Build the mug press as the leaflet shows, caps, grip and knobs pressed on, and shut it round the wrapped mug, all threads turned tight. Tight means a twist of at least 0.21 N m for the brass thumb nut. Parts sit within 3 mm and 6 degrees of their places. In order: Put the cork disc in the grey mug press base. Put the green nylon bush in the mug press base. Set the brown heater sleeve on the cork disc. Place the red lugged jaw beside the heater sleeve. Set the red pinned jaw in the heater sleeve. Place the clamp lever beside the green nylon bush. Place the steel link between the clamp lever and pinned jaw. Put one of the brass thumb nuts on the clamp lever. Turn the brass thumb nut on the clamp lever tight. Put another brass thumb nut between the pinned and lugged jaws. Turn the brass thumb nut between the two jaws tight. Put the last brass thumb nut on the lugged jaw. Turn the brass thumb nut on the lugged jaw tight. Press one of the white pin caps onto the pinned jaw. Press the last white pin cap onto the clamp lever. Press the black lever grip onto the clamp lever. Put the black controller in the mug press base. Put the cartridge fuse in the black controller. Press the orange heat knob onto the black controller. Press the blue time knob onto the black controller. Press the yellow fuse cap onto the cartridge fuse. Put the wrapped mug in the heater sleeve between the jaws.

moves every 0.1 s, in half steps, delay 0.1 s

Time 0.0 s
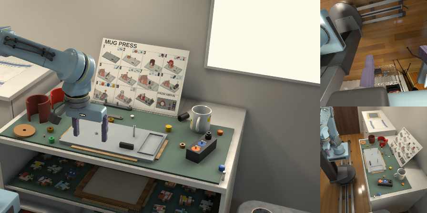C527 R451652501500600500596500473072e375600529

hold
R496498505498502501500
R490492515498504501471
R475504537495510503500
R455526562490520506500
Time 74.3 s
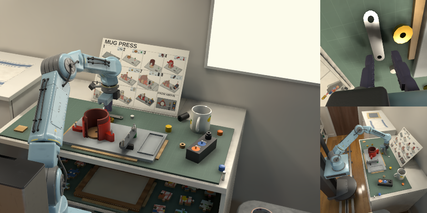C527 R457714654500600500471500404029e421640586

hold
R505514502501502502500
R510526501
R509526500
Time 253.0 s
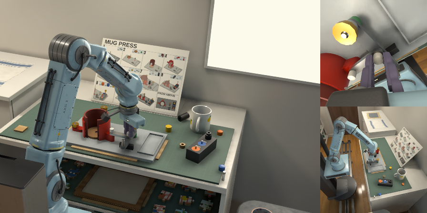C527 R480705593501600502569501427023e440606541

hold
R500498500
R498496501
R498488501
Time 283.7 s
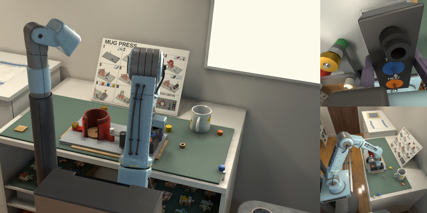C527 R497709596501600502596499472056e496610531

R502506499
hold
R500498500
hold
hold
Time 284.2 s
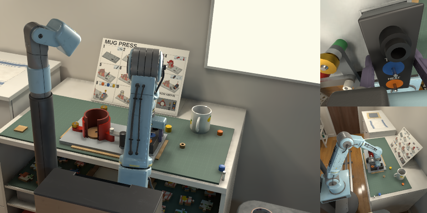C527 R497710596502600502596499472056e496610531

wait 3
R500500500500500500510
R500500500500500500505
hold
hold
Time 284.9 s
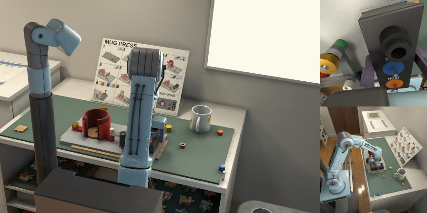C527 R497710596502600502596499472061e496610531

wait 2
R498498501
R496486500
R498470501
R500456500
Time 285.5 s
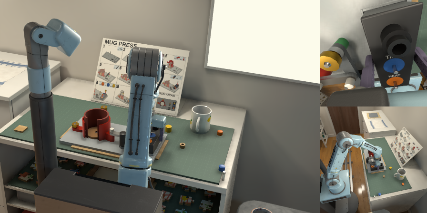C527 R497708596502600502596499472061e496610531

R500448500
R509442495
R526442485500498500460
R554464465498498501460
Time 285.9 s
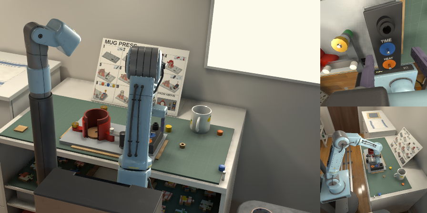C527 R499695594502600502596498472060e495606523

R582494447498500501460
R599516435
R604520432
R602520433501500502500
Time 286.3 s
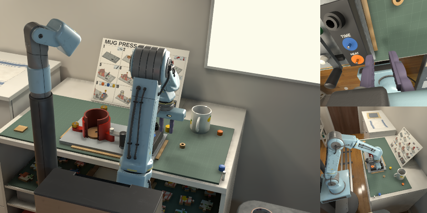C527 R519696581502600501596499472020e501603515

R604520432
R602518433
R601520434
R602520433
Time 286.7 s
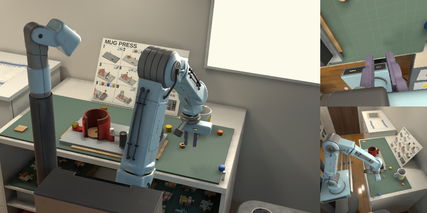C527 R541701567501600501596500473020e507603511

R601520431
R594518438
R589518443
R564518459
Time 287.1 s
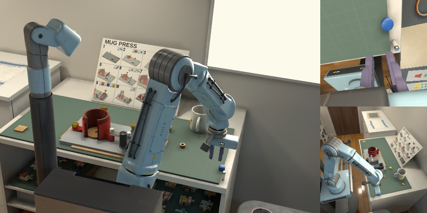C527 R562705553501600501596500473020e515604510

R535522476
R511518491
R503508498
hold
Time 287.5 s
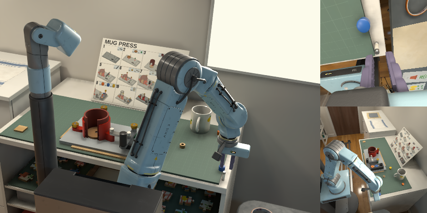C527 R567708550501600501596499473020e519606511

hold
R496516497500502500500
R494532494
R497530495
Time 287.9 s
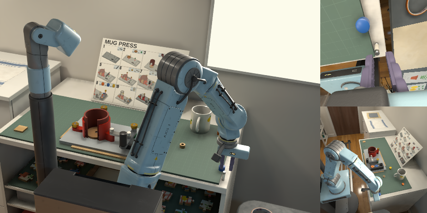C527 R566710550501600501596499472020e519606511

R503520496
hold
hold
hold
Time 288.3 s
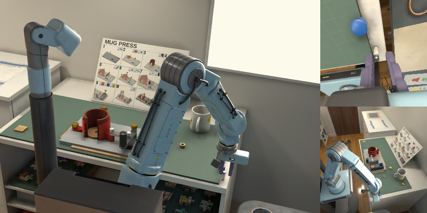C527 R567714549501600501596499472020e521607513

R501500502500500500480
hold
R500500500
hold
hold
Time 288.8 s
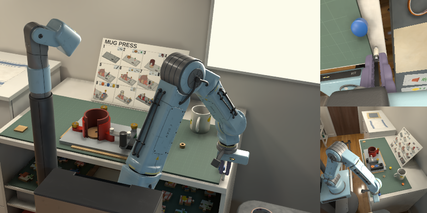C527 R567714549501600501596499472009e521607513

hold
hold
hold
R500484500
R497466504
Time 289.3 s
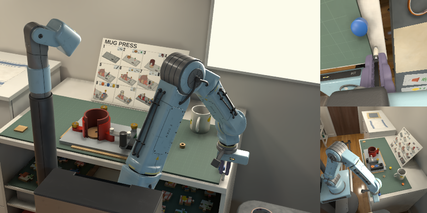C527 R567713549501600501596499472009e521607512

R480460518
R461464536
R438466558
R423468571
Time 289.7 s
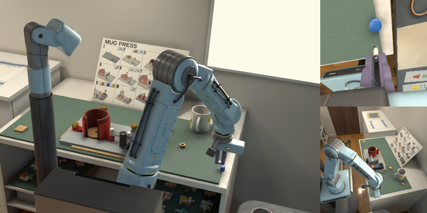C527 R561706555501600501596499472009e516605510

R413468579
R413468579
R415470578
R413470579
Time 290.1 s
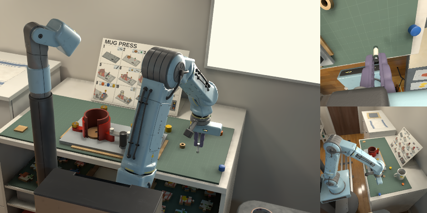C527 R543698571501600501596499472009e508604512

R412470580
R413470579
R415470578
R415470578
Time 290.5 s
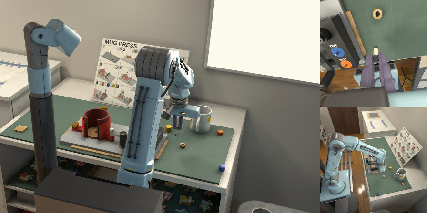C527 R524692588501600501596499472009e503605518

R419472573
R430478563
R454494540
R479510519
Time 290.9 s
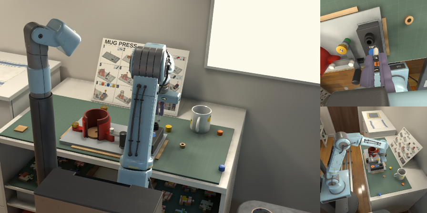C527 R507686603501600501596499472009e498608527

R495510507
hold
R500500500
hold
hold
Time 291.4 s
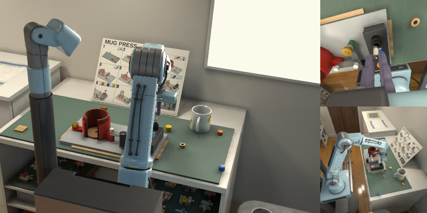C527 R506688604501600502596500471009e498609528

R502504499
R502508499
R502512499
R502512499
R502510499
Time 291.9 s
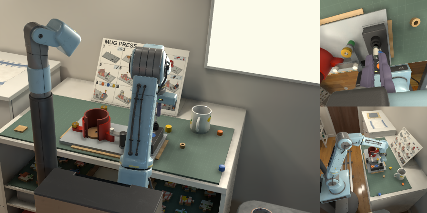C527 R506689604501600502596500472009e498609529

R502508499
R500506500
hold
hold
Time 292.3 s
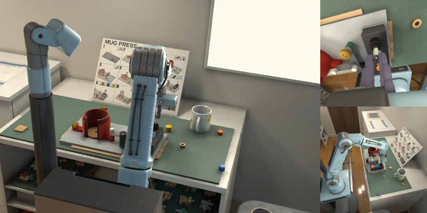C527 R506691604501600502596500471009e498609529

hold
R500516500
R500530500
R500528500
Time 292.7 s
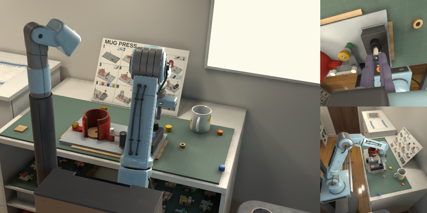C527 R506693604501600501596500472009e498610530

R500516500
R500508500
hold
hold
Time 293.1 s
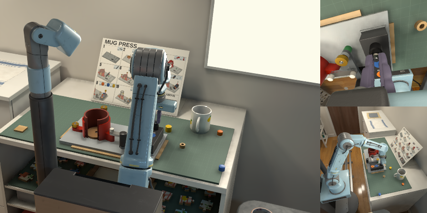C527 R506697604501600502596500472009e498610531

R500500500498500501510
R500500500498500501505
hold
hold
